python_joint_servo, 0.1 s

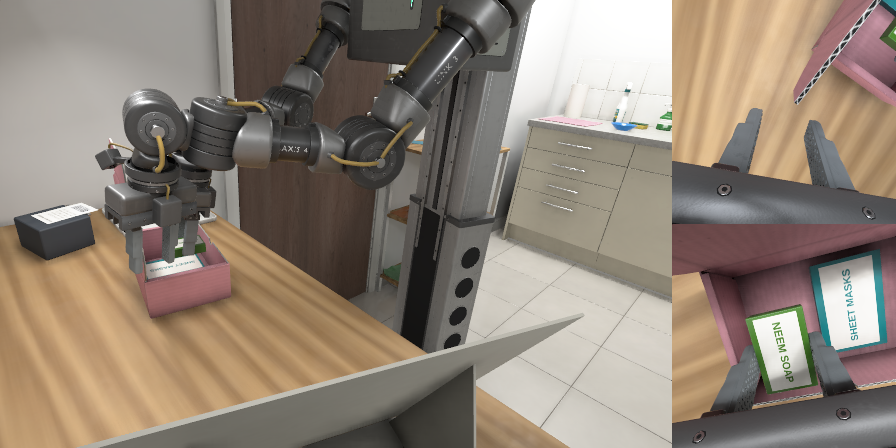R joints 31 -11 -31 62 -30 -84 55, 556 18 108, 17 2 -98, 12 -99 0, 46. L joints 30 -7 -4 74 9 -98 -65, 616 172 164, 12 -9 -99, -89 -46 -6, 40. Torso joints 945. Base. Camera 611 764 468, -42 -82 -40, -90 43 6
right.servo_j([0.542, -0.187, -0.534, 1.084, -0.517, -1.469, 0.957])
right.gripper.move(0.046)
left.servo_j([0.525, -0.114, -0.075, 1.299, 0.149, -1.704, -1.126])
left.gripper.move(0.040)
torso.move(0.945)
base.move(0.000, 0.000, 0.000)

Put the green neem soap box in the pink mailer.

right.servo_j([0.584, -0.182, -0.619, 0.905, -0.444, -1.305, 0.947])
right.gripper.move(0.036)
left.servo_j([0.527, -0.114, -0.075, 1.296, 0.149, -1.703, -1.126])
